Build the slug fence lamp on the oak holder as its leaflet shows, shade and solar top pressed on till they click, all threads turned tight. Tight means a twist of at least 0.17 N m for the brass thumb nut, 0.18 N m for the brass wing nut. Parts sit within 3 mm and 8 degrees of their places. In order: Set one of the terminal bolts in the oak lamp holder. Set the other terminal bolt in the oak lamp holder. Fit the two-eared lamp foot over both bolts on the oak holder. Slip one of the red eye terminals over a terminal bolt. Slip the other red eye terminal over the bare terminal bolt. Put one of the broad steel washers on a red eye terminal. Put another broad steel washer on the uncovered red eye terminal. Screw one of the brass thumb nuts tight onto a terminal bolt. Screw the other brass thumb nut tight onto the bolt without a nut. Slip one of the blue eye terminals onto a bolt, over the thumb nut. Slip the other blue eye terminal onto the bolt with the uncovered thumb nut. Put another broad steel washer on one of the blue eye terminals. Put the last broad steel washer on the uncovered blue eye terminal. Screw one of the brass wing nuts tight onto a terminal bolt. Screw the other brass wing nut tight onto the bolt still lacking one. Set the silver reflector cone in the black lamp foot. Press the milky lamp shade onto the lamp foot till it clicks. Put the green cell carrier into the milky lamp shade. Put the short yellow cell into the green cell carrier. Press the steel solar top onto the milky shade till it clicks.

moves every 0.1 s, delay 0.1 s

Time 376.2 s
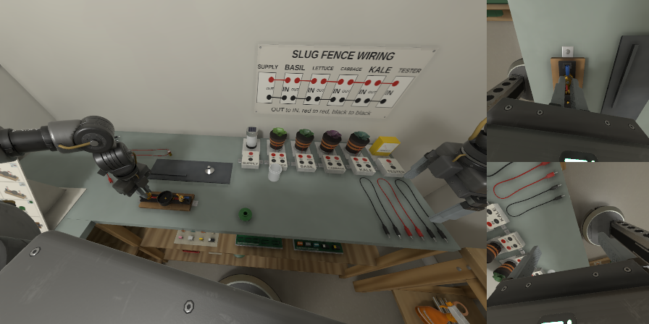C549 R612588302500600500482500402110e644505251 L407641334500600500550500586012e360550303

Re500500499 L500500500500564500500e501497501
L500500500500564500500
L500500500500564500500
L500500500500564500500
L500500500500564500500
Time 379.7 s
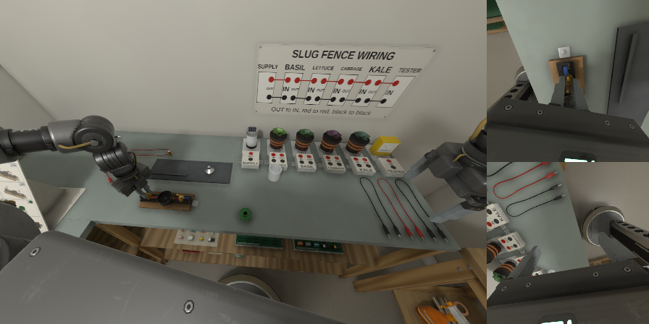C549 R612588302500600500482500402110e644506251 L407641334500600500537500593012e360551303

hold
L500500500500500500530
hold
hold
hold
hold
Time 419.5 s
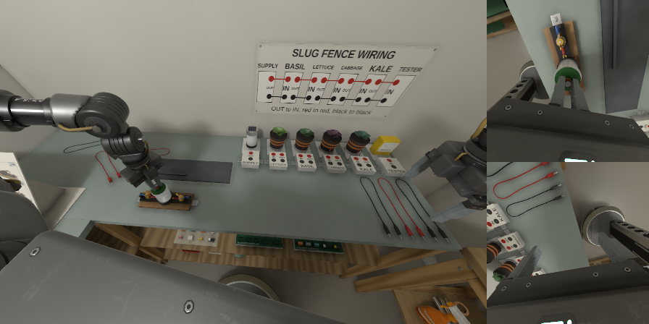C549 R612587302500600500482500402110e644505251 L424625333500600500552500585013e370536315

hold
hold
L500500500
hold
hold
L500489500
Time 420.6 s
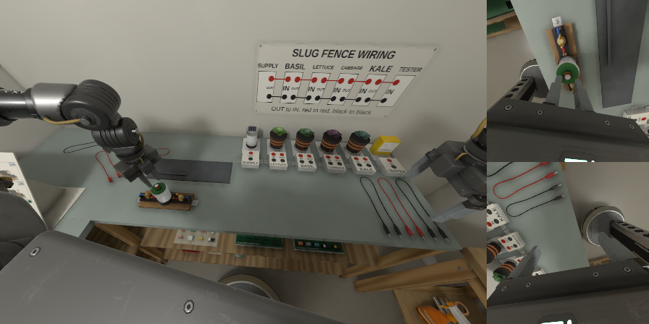C549 R612587302500600500482500402110e644505251 L424616333500600501552499585024e369530312

hold
hold
hold
B500500498
B500500493
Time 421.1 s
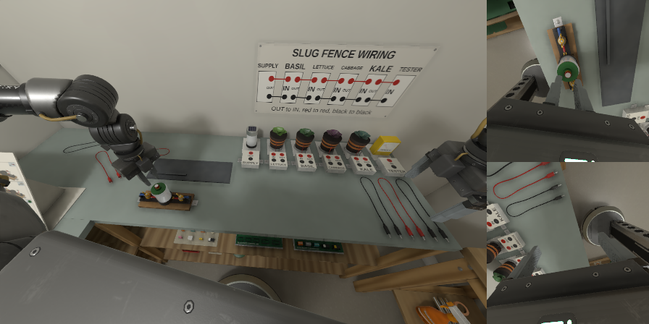C549 R612587302500600500482500402110e644505251 L424615332500600500552500585024e370530312

B500500484
B500500475
L502500500 B500500467
R502500499 B500500460
B500500453
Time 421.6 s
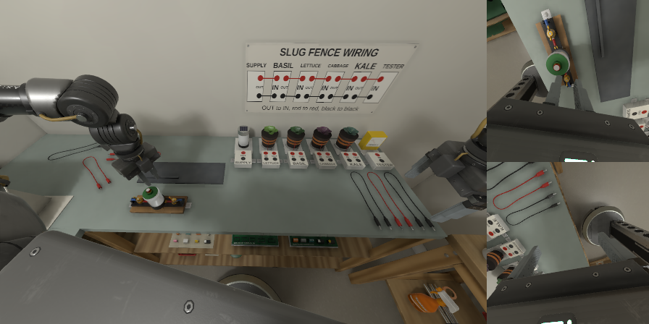C549 R612587302500600500482500402110e645505249 L424615332500600500552500585024e372530315

R501500499 B500500446
L501499500 B500500440
R500500499 B500500434
B500500429
L501500500 B500500426
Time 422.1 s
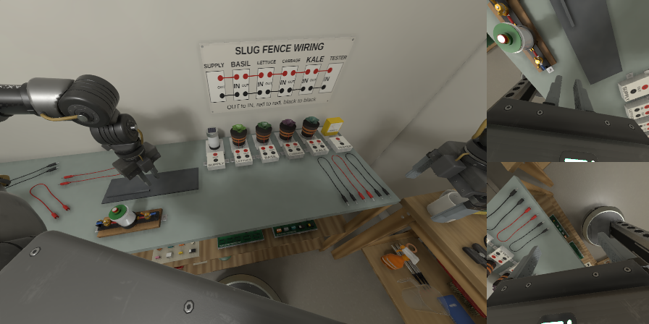C549 R612587301500600500482500402110e645505247 L424615332500600500552500585024e373530316

R500500499 L500500500 B500500421
B500500420
B500500419
B500500418
B500500418
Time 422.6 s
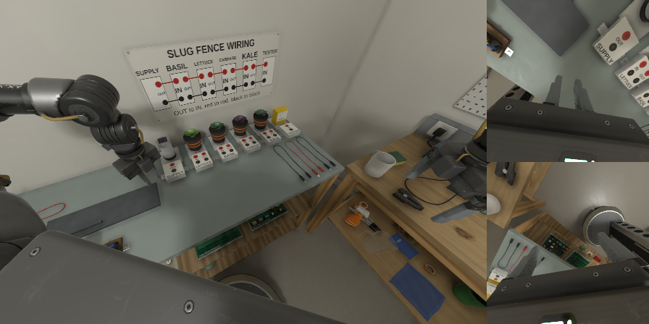C549 R612587301500600500482500402110e645505246 L424615333500600500552500585024e373530317

B500500418
B500500420
B500500423
B500500428
B500500431
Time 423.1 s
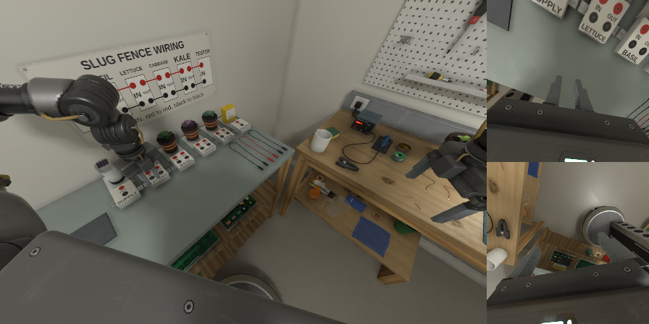C549 R612587301500600500482500402110e645505247 L424615333500600500552500585024e372530316

B500500435
B500500442
B500500449
B500500456
B500500463
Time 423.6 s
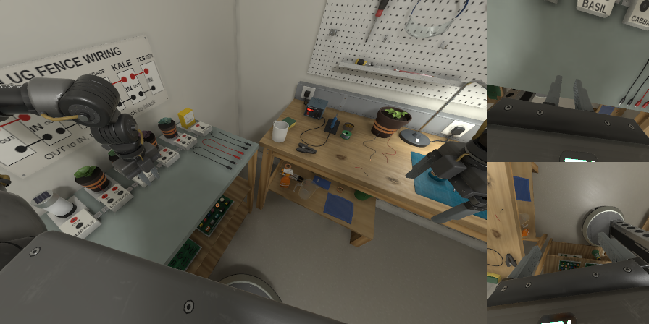C549 R612587301500600500482500402110e645505248 L424615333500600500552500585024e371530315

R499500501 B500500470
L499500500 B500500478
L499500500 B500500487
R499499501 L498500499
B497500504
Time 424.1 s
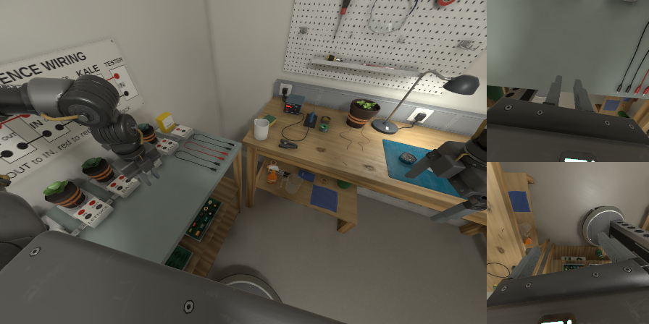C549 R612587302500600500482500402110e644505251 L424615333500600500552500585024e370530312

B492500514
B487500525
R498499498 B482499535
B476499544
L498500498 B472499551
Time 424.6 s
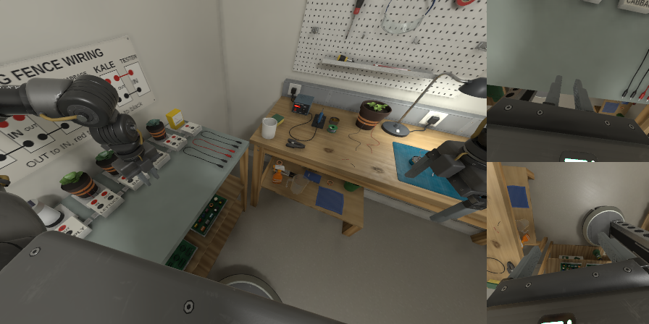C549 R611587302500600500482500402110e643505252 L424615332500600500552500585024e367530308

R499499499 B468498558
B464498566
B461497570
L499499498 B459497574
B458497576
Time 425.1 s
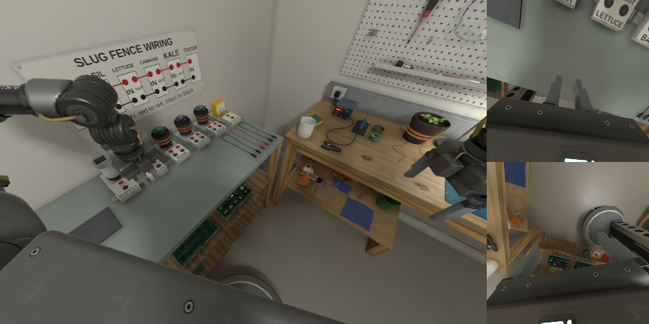C549 R611587302500600500482500402110e642505253 L424615332500600500552500585024e366530306

R500500500 B457497577
B457497579
B457497578
B458497576
B460497573
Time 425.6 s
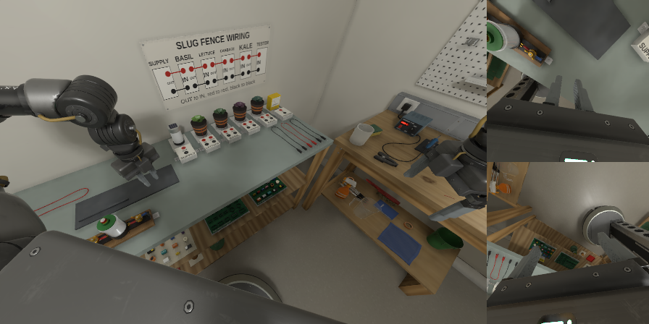C549 R611587302500600500482500402110e643505254 L423615332500600500552500585024e366530305

B463497568
B465497562
R502501500 L502500501 B469498555
B473498547
B478498538
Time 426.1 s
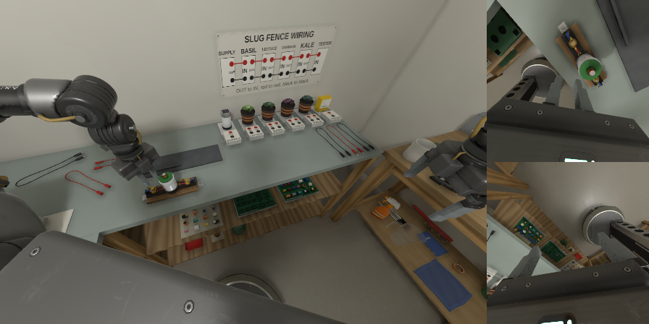C549 R612587302500600500482500402110e644505253 L424615332500600500552500585024e368530309

B483499530
B489499520
R502501501 L502500502500500500500 B494499512
R502501500 L502500502 B498499508
B500499514
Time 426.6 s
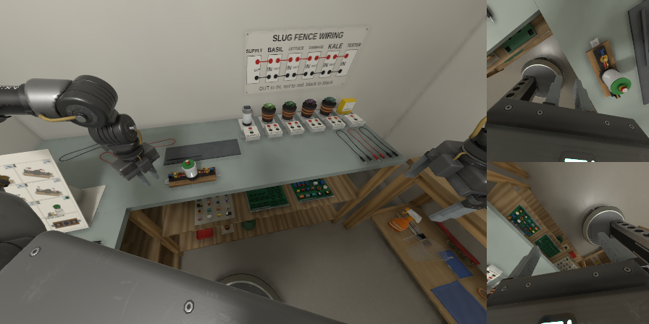C549 R612587302500600500482500402110e644505252 L424615332500600500552500585024e369530312

B501499527
B501499540
R497499501 L497501499 B500499551
B500499560
B500499566
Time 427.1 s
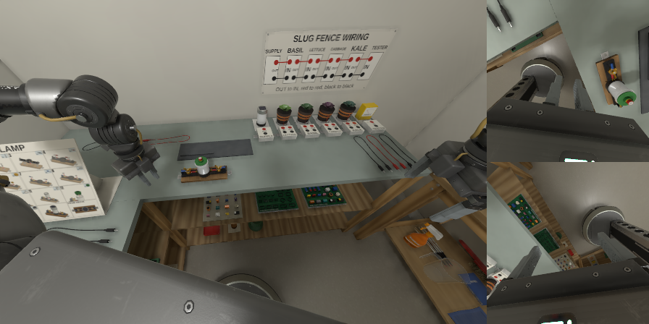C549 R611587302500600500482500402110e643505255 L424615332500600500552500585024e367530308

R500499500 B500499572
L500499500 B500499575
B501499576
R499500500 B501499574
B500499569
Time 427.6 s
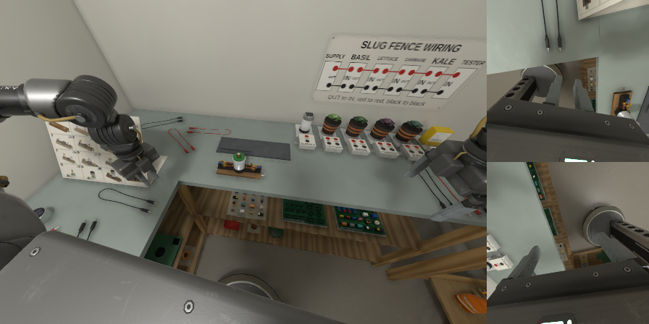C549 R611587302500600500482500402110e643505256 L423615332500600500552500585024e366530308

B500499561
B501499552
B501499542
R502500499 L502500500 B501499531
B501499518
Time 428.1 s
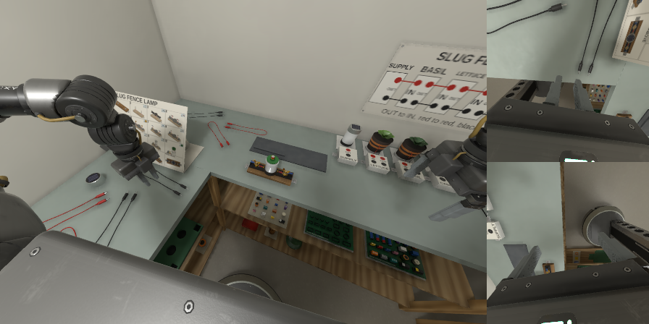C549 R611587302500600500482500402110e644505253 L423615332500600500552500585024e368530311

hold
L502499500
R501501499
hold
R500500500
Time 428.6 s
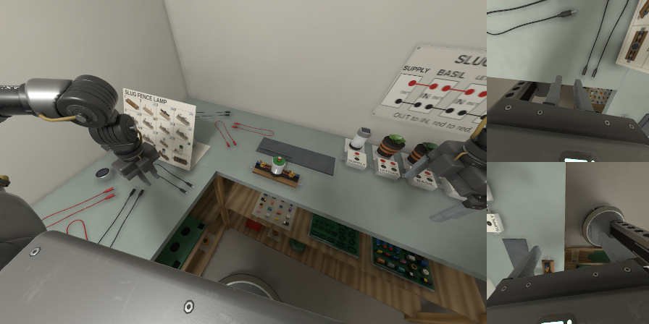C549 R612587302500600500482500402110e644505251 L424615332500600500552500585024e369530312

hold
L499500500
hold
hold
hold
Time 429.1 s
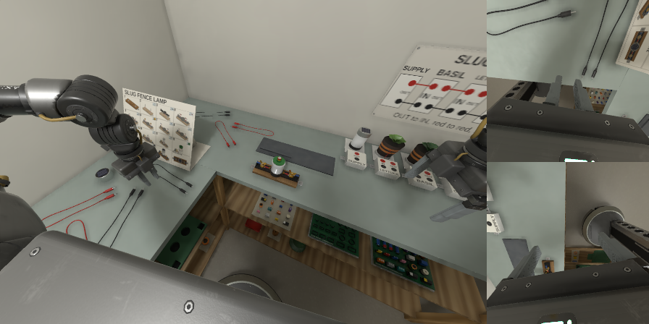C549 R612587302500600500482500402110e644505251 L424615332500600500552500585024e369530312

L490502504500508500540 B500500500
L477505509500517500540
L462508515500528500540
L450511519500537500540
L443512522500543500530
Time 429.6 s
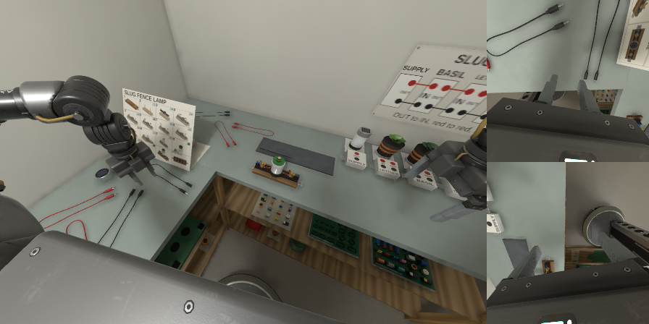C549 R612587302500600500482500402110e644505251 L413617337500600500574500567054e362536304

L439513523500545501500
L439513523501546501500
L439513523501545501500e492509487
L439513524500546500500e497503495
L437513525500548501500e501500502
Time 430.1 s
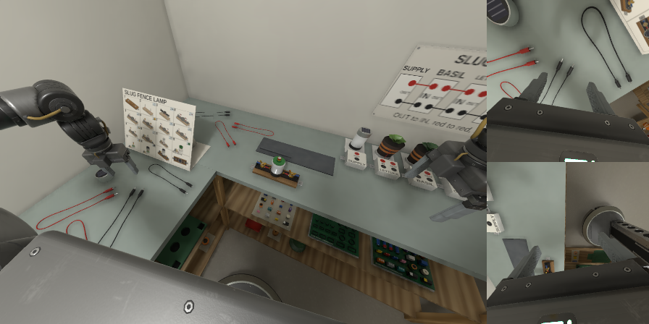C549 R612587302500600500482500402110e644505251 L383624348501600500600499496076e357543296

L436513526501549501500e504498507
L437513525501548501500e508498514
L441514524501544501500e512502521
L446516522501541501500e517508528
L462518517501530501500e516511525
